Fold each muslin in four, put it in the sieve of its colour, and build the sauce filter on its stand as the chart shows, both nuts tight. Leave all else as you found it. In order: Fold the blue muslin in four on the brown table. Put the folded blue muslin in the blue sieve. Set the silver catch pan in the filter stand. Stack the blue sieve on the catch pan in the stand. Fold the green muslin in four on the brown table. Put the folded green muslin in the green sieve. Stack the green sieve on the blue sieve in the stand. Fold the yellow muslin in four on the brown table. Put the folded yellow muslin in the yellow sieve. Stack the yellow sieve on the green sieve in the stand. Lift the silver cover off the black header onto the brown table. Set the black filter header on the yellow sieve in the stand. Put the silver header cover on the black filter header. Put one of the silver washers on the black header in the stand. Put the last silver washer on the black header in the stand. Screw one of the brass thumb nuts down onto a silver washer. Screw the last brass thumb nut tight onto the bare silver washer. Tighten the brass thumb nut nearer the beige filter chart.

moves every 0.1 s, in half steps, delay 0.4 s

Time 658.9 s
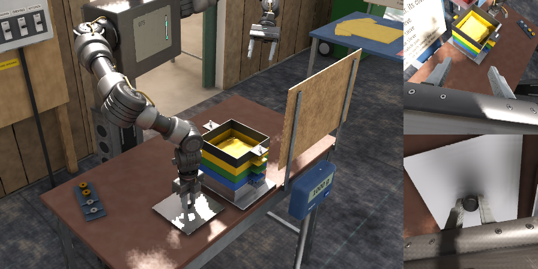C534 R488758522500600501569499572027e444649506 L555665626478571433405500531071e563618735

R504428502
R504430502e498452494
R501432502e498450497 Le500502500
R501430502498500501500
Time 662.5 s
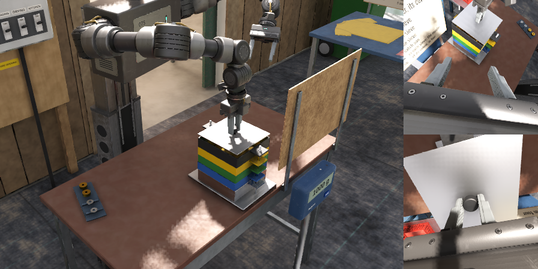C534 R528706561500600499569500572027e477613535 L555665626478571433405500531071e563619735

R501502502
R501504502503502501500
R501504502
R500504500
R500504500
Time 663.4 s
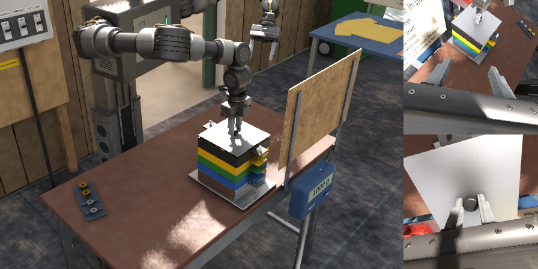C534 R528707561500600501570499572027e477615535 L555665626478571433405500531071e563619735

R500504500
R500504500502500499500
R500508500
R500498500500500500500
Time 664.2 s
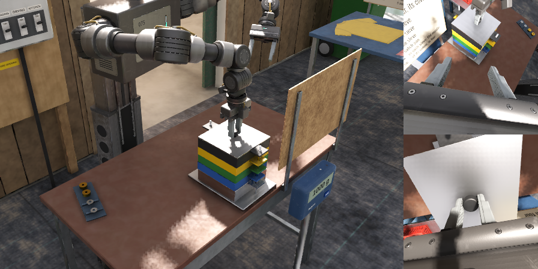C534 R528709561500600501570499572027e477616535 L555665627478571433405500531071e563619735

hold
R498498501500498500511
R498500501
hold
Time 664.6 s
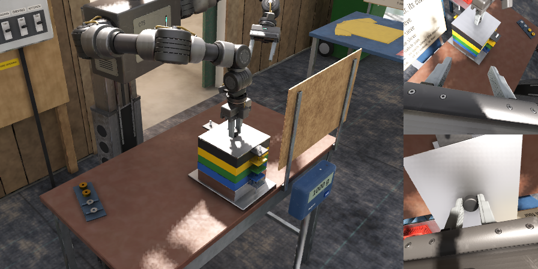C534 R529709561500600501570499572027e478616535 L555665626478571433405500531071e563619735

hold
hold
R500482500
R501466497501502497500
R498460497
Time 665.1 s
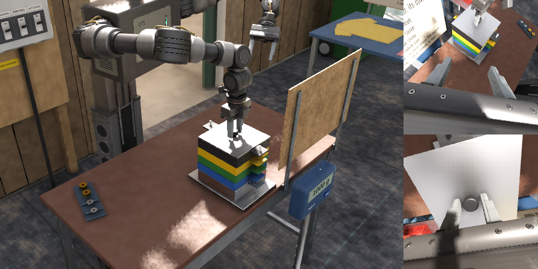C534 R528709561500600501569499572038e477616535 L555665626478571433405500531071e563619735

R490470492500504500500
R480480485498506501500
R471486476498508501500
R475494481
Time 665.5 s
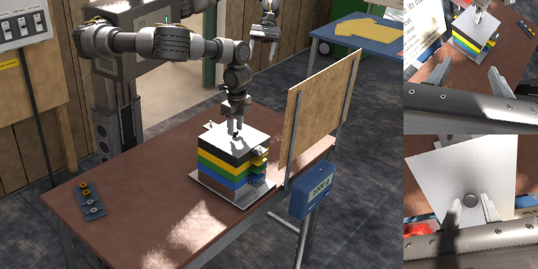C534 R529705561501600501569498572038e477614535 L555665626478571433405500531071e563619735

hold
R497500499
hold
hold
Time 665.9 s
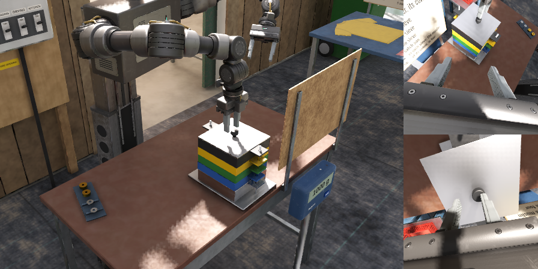C534 R524701558501600500572499569038e473611531 L555665626478571433405500531071e563619735

hold
R486500490500506500500
R468500481500512500500
R447500469500520500500
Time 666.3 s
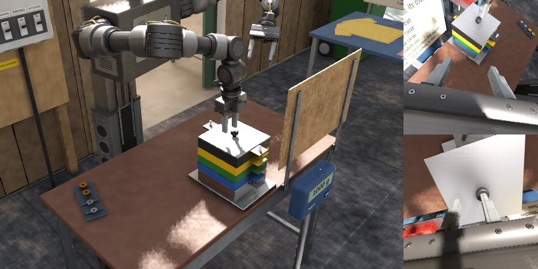C534 R524701557501600500572499569038e472611530 L555665626478571433405500531071e563619735

R432502462500526500500
R426504459500528500500e442492450
R424506460501528502500e439478457
R424506460501530502500e438482460
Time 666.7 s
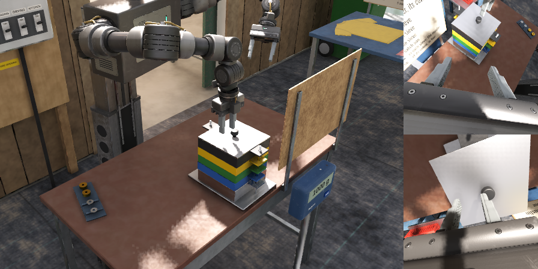C534 R520701555501600500576499565038e470611528 L555665626478571433405500531071e563619735

R425506462501530502500
R425508462499530503500
R424510460498528501500
R423510463500528500500
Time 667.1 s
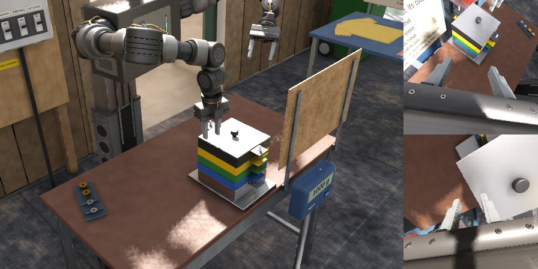C534 R505702547501600500587499550038e459609518 L555665626478571433405500531071e563619735

R423512466500530500500
R424514467501530502500
R426518466501530502500e430512473
R424522467500530500500
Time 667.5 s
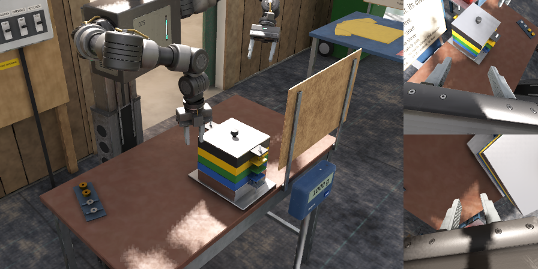C534 R491704539500600500595500531038e446610510 L555665626478571433405500531071e563619735

R424524467500530500500
R421528470500530500500
R421530470498530501500
R424532470498530501500
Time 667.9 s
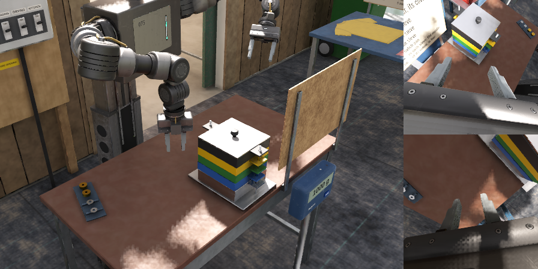C534 R476707533500600500599500511038e431612503 L555665626478571433405500531071e563619735

R426534473501530502500
R424536474501530502500
R428538477500528500497
R429538478500530500497
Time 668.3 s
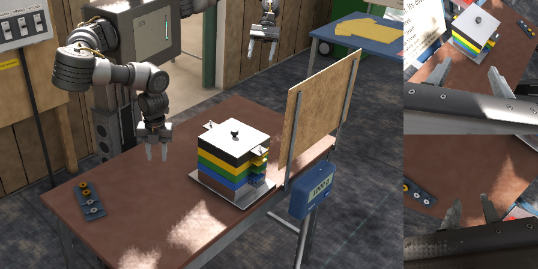C534 R460712527500600500600500490038e415617498 L555665626478571433405500531071e563619735

R430538480500530500497e426526505
R433538483500532500500
R434540485500532500500
R436542488500534500500e429540513
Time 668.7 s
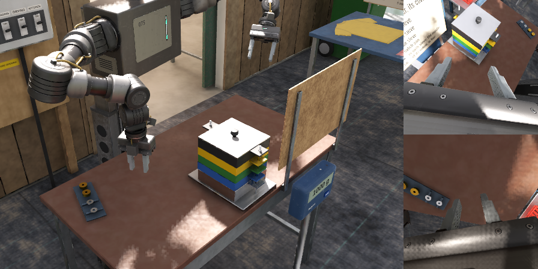C534 R446720522500600500595500470035e399624496 L555665626478571433405500531071e563619735

R438544487498536501500e431538516
R437548490498536501500e433538519
R438550491500536500500
R441552495500536500500
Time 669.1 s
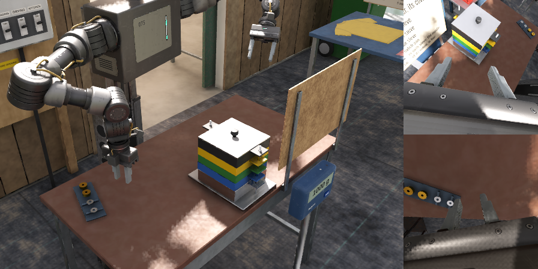C534 R432728518500600501586500450035e384630498 L555665626478571433405500531071e563619735

R441552495500536500500
R442556496500536500500
R446554499500536500500
R454548500500530500500
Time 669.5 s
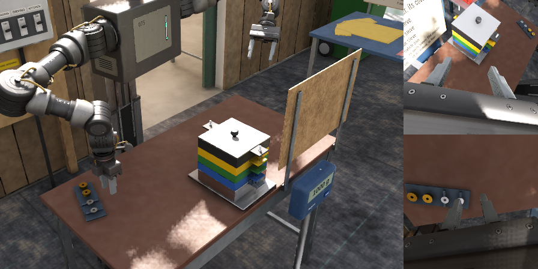C534 R420737516500600501572501430035e371637501 L555665626478571433405500531071e563619735

R468534500499522498500
R484520501499512498500
hold
R500500500
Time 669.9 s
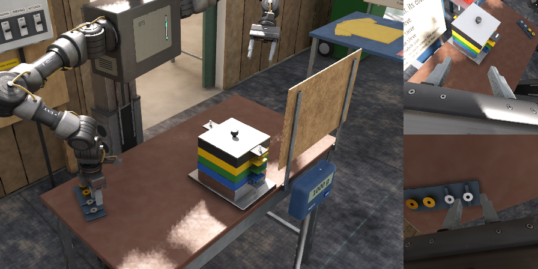C534 R409748516500600501552501415035e363640505 L555665626478571433405500531071e563619735

hold
hold
R500504500
R500512500
R501520502
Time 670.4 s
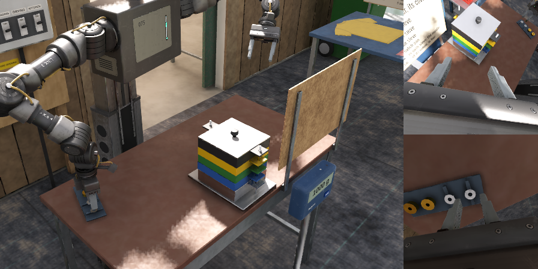C534 R406752516500600500546500411035e361641506 L555665626478571433405500531071e563619735

R501524502
R501528502
R498528501501500502500e515514494
R501522502e512516496
R501516502e509514499
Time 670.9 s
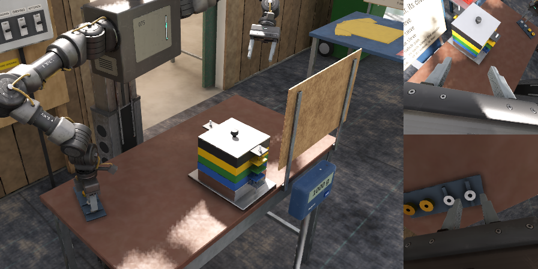C534 R406754516500600500546500411035e362641506 L555665626478571433405500531071e563619735

R501508502
R500504500
hold
R500500500
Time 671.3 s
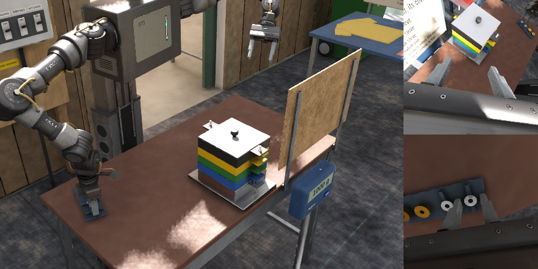C534 R406759516500600501546501411035e365644504 L555665626478571433405500531071e563619735

hold
R500498500498500501465
R500500500497500499500
R501500502
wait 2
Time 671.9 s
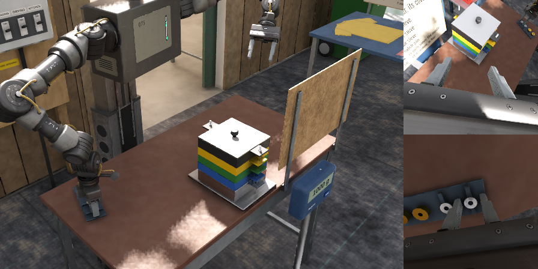C534 R406760516500600501546501411035e365645504 L555665626478571433405500531071e563619735

hold
R500482500
R500460500
R503436501
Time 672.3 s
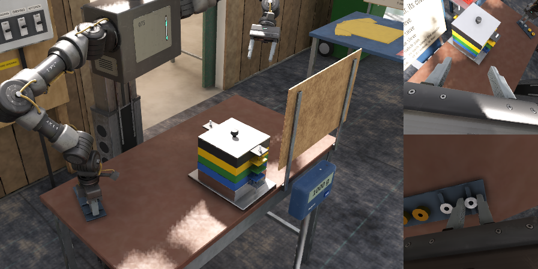C534 R406760516500600499546499411023e365645504 L555665626478571433405500531071e563619735

R504424502503498501500
R513424501503486501500
R522430500501474502500
R536436499500466500500
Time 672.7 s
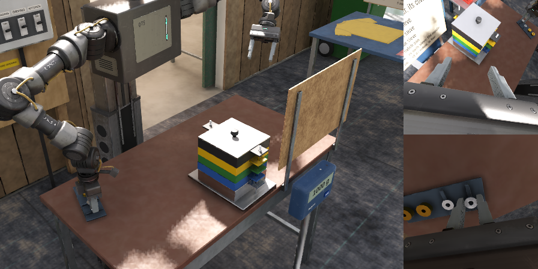C534 R407755516500600499546499411023e363643505 L555665626478571433405500531071e563619735

R549438498500464500500
R567442498500462500500
R575444497500462500500
R584448498500462500500
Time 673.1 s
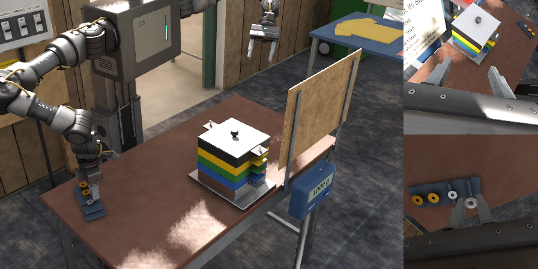C534 R410741516500600500556500417023e358639507 L554665626478571433405500531071e563619735

R588452498500464500500
R594454499500464500500e601472470 Le500500500
R592458500501464502500e602456476
R592460500500462500500e605446483
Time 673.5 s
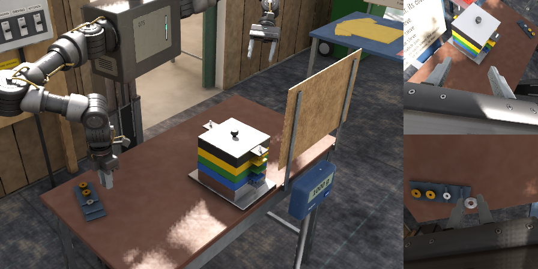C534 R422729516501600500575500434023e366638503 L555665626478571433405500531071e563619735

R588464500500464500500e598448491
R585466500500466500500e593454497
R582470502500468500500e585464500
R582472502499470498500e581470505
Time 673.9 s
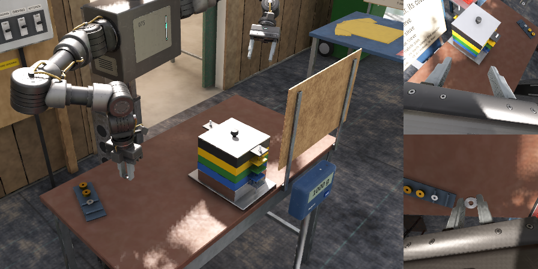C534 R440720516500600501589500454023e384633498 L555665626478571433405500531071e563619735

R583472501499470498500
R586472501500472500500e578462512
R586472501500470500500e583460518
R589472502499470498500e580466520
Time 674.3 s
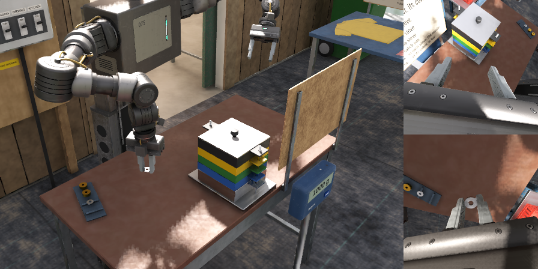C534 R457714516499600500597501476023e403624496 L555665626478571433405500531071e563619735

R590474504499470498500e579476523
R588478505500472500500
R587480506500472500500
R586482509500470500500
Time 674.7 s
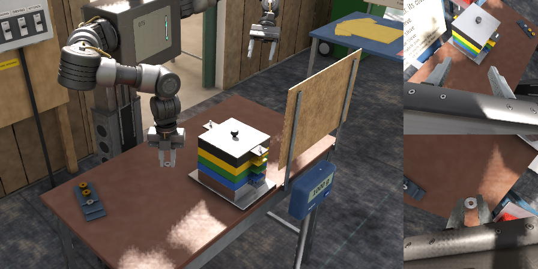C534 R474708516500600500600500496023e419617499 L555665626478571433405500531071e563619735

R588484512499470498500
R588486515499470498500
R585490517499472498500
R582492521500472500500
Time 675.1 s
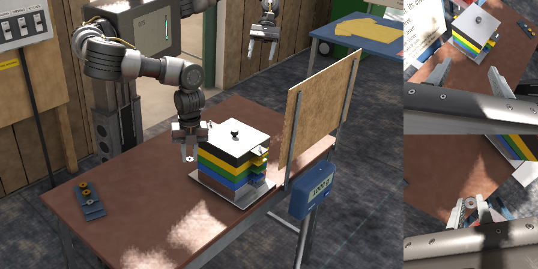C534 R492704517500600500599500516023e435613504 L555665626478571433405500531071e563619735

R581496522500472500500
R583498525500472500500
R583500528499472498500
R583500533499474498500
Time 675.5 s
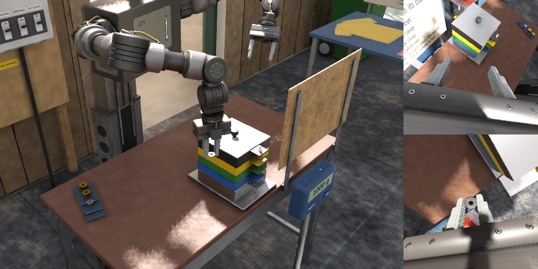C534 R509702520500600500593500536023e450611511 L555665626478571433405500531071e563619735

R583500535499474498500
R579502540500474500500
R577502544500476500500
R573506554500478500500
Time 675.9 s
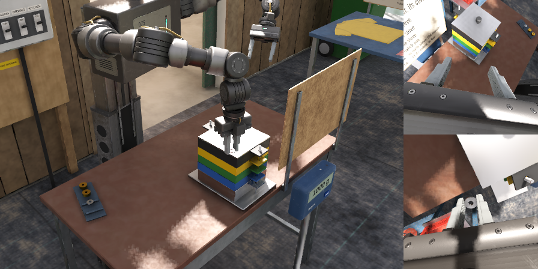C534 R525701525500600500585500553023e465612522 L555665626478571433405500531071e563619735

R569508557499482498500
R546516541499490498500
R521520520
R502516503
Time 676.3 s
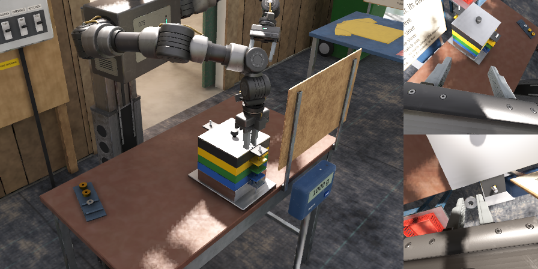C534 R541702533499600500575500567023e479615538 L555665626478571433405500531071e563619735

hold
R498500497500498500500
R500500500
hold
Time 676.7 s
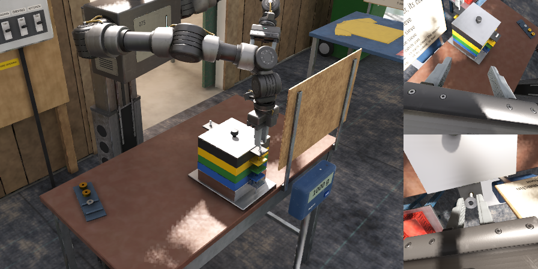C534 R549705541500600500570500571023e488620551 L555665627478571433405500531071e563619735

hold
hold
hold
R498500497
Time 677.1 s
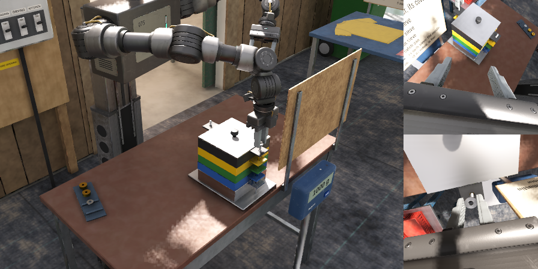C534 R549705540500600500569500572023e488620551 L555665626478571433405500531071e563619735

hold
hold
hold
hold
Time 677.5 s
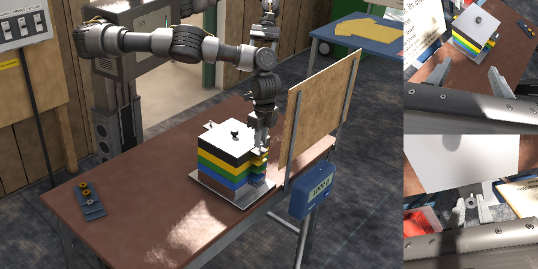C534 R549705540500600500569500572023e488621551 L555665626478571433405500531071e563619735

R498500501
R499502503
R502504503
R502504503502500499500
R501504502
